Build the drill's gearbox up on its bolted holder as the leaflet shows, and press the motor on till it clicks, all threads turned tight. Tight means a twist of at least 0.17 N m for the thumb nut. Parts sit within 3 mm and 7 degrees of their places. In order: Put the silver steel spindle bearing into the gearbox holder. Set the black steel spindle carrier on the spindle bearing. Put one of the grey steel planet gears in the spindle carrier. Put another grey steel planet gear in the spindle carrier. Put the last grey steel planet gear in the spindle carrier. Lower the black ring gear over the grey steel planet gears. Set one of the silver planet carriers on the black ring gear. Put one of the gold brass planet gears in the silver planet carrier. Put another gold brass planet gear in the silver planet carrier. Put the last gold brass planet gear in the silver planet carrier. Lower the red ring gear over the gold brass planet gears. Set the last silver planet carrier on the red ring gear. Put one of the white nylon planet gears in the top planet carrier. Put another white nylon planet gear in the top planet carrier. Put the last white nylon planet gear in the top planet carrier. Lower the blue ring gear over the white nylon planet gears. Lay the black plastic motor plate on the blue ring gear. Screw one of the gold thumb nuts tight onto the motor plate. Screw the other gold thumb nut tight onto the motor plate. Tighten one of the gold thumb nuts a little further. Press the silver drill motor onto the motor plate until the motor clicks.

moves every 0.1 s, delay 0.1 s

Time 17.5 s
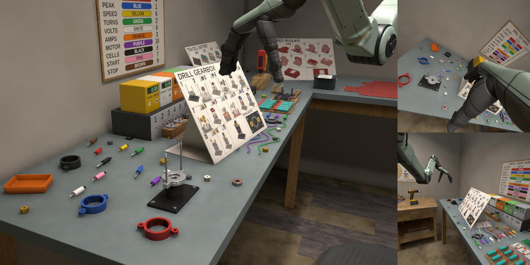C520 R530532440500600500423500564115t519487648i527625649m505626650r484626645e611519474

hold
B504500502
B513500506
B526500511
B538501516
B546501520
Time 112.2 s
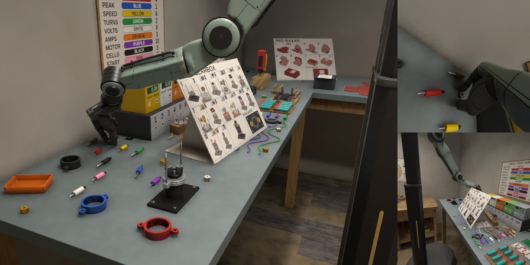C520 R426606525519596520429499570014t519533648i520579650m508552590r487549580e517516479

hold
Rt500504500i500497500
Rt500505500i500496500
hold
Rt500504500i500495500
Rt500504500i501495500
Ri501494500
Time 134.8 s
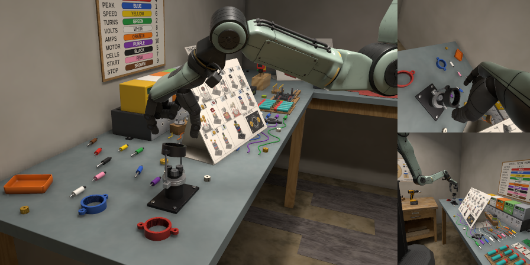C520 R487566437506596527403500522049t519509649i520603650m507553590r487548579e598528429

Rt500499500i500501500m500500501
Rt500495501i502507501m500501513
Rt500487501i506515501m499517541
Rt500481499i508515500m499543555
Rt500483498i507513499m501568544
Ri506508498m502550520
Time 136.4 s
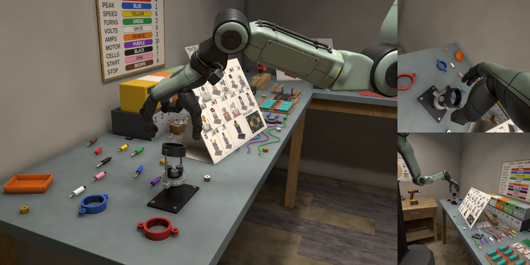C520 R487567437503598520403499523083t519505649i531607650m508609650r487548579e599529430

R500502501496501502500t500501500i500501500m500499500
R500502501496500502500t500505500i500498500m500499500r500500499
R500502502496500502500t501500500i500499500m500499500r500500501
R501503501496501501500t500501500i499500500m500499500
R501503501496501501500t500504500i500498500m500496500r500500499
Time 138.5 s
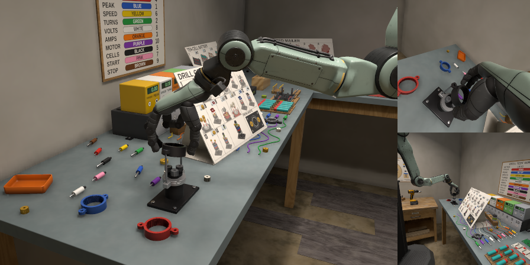C520 R487576437498600507403496525057t520518649i531595650m508594650r487548580e604530433

Rt500510500i500489500m500490500
Rt500498500i500499500m500499500
Rt501509498i499496499m500496498r500500498
Rt502522496i499491498m500491497r500500496
Rt502531493i498485497m499486496
R500499500501500500500r500500496
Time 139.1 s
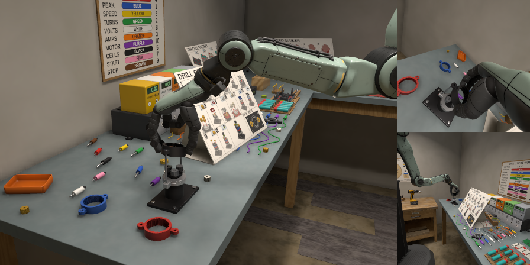C520 R487576437498600507403496525050t520520649i531590650m508590650r487549578e604530433

R500498499502501499500t502531493i498483497m499484496r500500497
R500498499503501498500r500500497
R499497499505500498500m500483495r500500497
R500496499506500498500r500501497
R500495498506500497500
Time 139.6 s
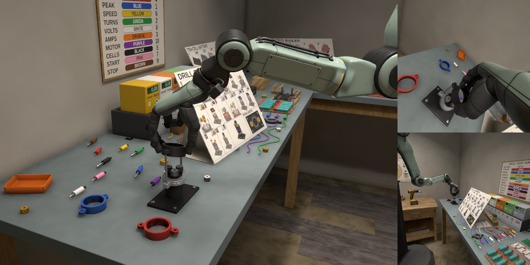C520 R487576437500599512403497525049t519521649i531589650m507589650r487549573e603530432

R499494498506500497500m500484495r500501497
R500494498506500497500
R500493498506500498500
R500493498505500498500r500501498
R500493498503500498500
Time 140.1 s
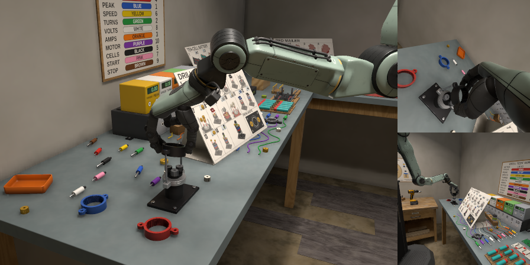C520 R487576437504597523403498525049t520521649i531590650m508589650r487550569e600529430

hold
R500494499
hold
hold
R500496499t502537490i498481496m500482494r500501500
R500498499501500499500t503540488i497479495m500480493
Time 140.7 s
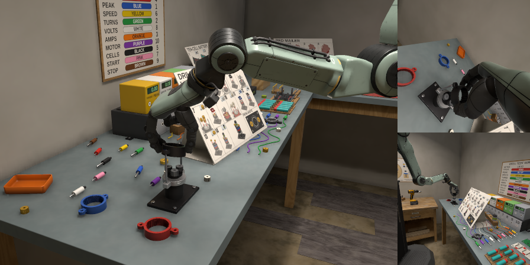C520 R487575437506597525403499525049t520521649i531589650m508589650r487551567e599529429

R501499499503500498500t503541488i497479495
R500500499506500497500
R500500498507500496500
R500500498507501496500
R501500499505501497500
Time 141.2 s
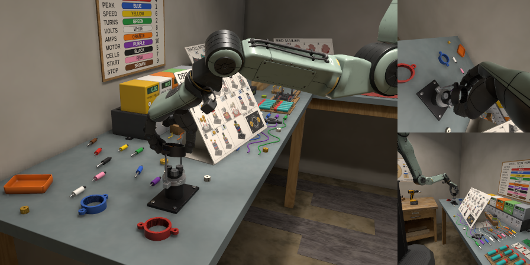C520 R487576437509594533403501525049t520521649i531589650m508588650r487552567e597528428

hold
R501500500501500499500
hold
Rt502533492i498484497m500485495
Rt501511498i499495499m500495498
Rt500499500i500501500m500501500
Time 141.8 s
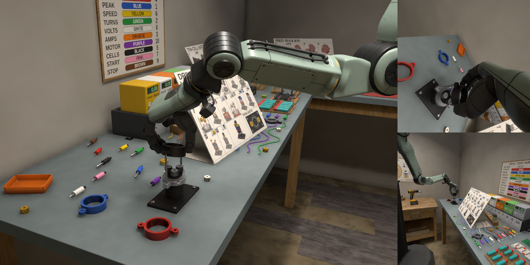C520 R487576437510593536403501525049t520520649i531589650m508589651r487552567e596527427

hold
Rt500499500
R501500500i499500500m500501500
Rt500498500i500502500m500503500
Rt500495500i499506500m500506500r500499503
Rt500493500i499510500m500509499r500499506
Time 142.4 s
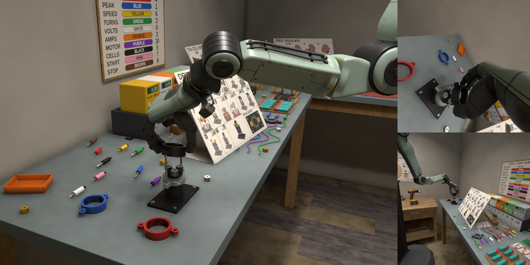C520 R487576437511592537403501525056t520517649i531593650m508592651r487552567e596527427

Ri499511500m500508499r500499506
Ri500505500r500499507
Rt500499500i501500500m500501500r500499506
R500498500i500498500r500498505
R500491500
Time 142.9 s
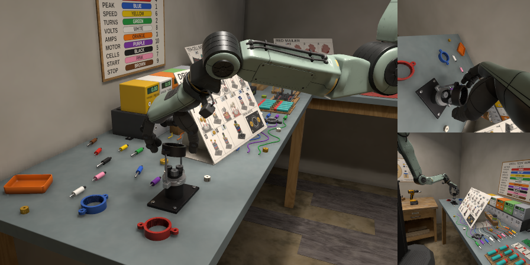C520 R487576437511592537403502525071t520511649i531602650m508601650r487549577e596527427

R500484500499500500500t500501500
R500485500497501501500r500500501
R500490501495502501500
R501494502494502502500
R500495502494502502500
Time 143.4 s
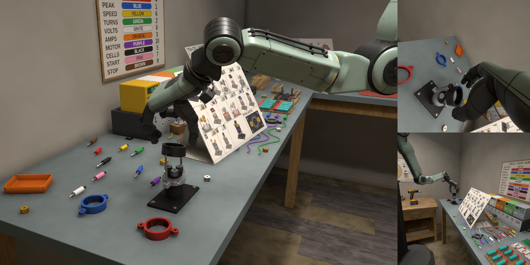C520 R487569437510595531404501527070t520511649i531601650m508601650r487548580e596527428

R500496501494502502500
R500496501494503502500
R501496501494503502500
R501496501494502503500
R501496502493502503500
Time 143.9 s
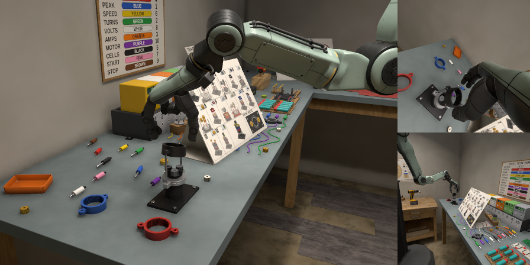C520 R487567437507598519405501531070t520511649i531601650m508601650r487548580e597528430

R500496502493503502500
R500497501494502502500
R500497501495502502500
hold
hold
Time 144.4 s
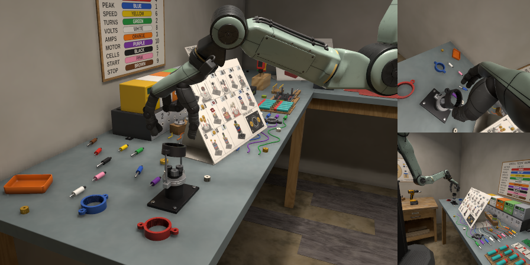C520 R487566437504600509406500535070t520511649i531601650m508601650r487548580e598528431

hold
Rt500499500i500501500m500499500
Rt500494500i498507501m499486495
Rt500486501i494515501m498464477
Rt500479499i492517500m499457455
Rt500482498i493516497m501468451
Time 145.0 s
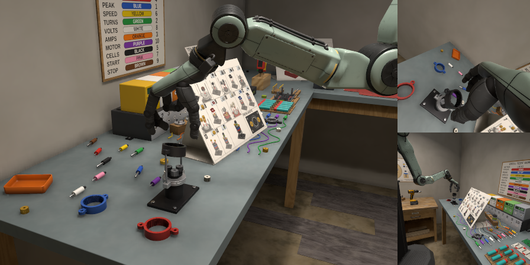C520 R487566437504600508406501535072t520502650i527613651m506574636r487548580e598528431

Rt500489498i494509497
hold
Rm501499493
hold
R501500501t500503501i500497500m500500496
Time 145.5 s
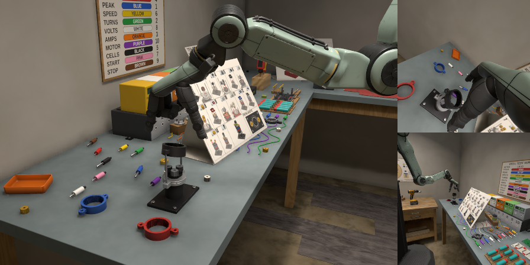C520 R487565437504600508406500535080t520487648i519621650m508552592r487548580e598528431

R501500502499500501500t500506501i500493500
R501501503498500501500t500510501i500491500
R501501503498501501500t500511500i500493499
R501500503498501501500t500511500i500493499
R501500503498501501500t500510500i500492500
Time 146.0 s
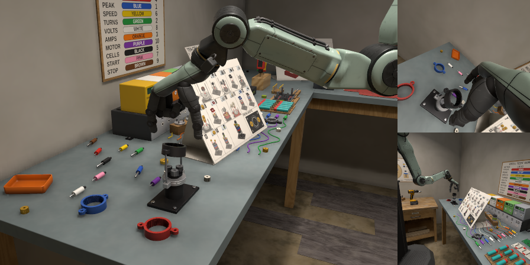C520 R487566438502600506407500536063t520499649i520610650m508552590r487548580e599529432

R502500503498500501500t500511500i500490500
R502500502498500501500t500511500i500489500
R501500502498501501500t500511500i500489500
R501501503498501500500t500510500i500489500
R501501503498500500500t500510500i500495500
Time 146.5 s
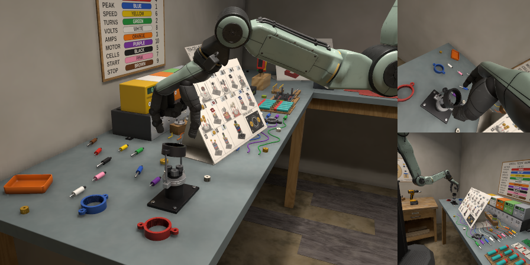C520 R488566439501600502407500537039t520515649i520595650m508552590r487548580e601529433

R501501503498500501500t500509500i500495500
R502501503498501501500t500501500i500496500
R502500502498501501500t501512498i502482497m500500498r500500497
R501500502498500501500t499500500i500498500m500501500r499500500
R501501503498500501500t500503500i500497500r500500501
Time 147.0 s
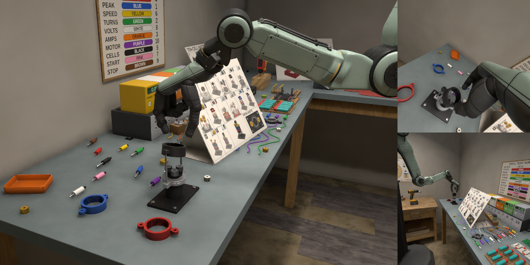C520 R489566441499600498407500537020t520527648i521581649m508552588r487549578e602530434

R501501503498501501500t499497501i498507501r500500502
R501500503498501501500m500500501
R502500503498501501500i499503500
R502500503498500501500
R501500502498500501500
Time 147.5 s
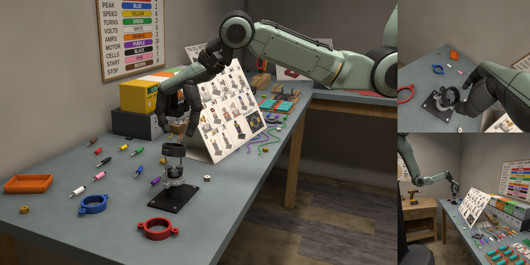C520 R489567442497600494408500538025t519525649i519586650m508553590r487548580e604530435

R501501502498501501500
R501501503498501500500
R501501503498500500500
R501500503498500501500
R502501503498501501500
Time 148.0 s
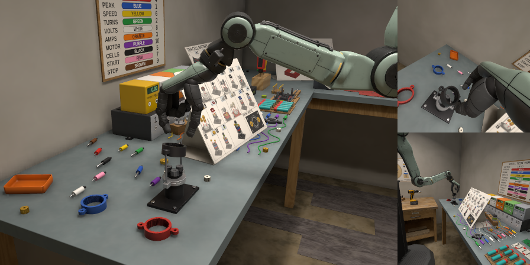C520 R490567443496599490408501539025t519525649i519587650m508553590r487548580e605531435

R502501503498501501500
R501500502498500501500
R501500502498500501500
R501501503498501501500
R501501503498501501500
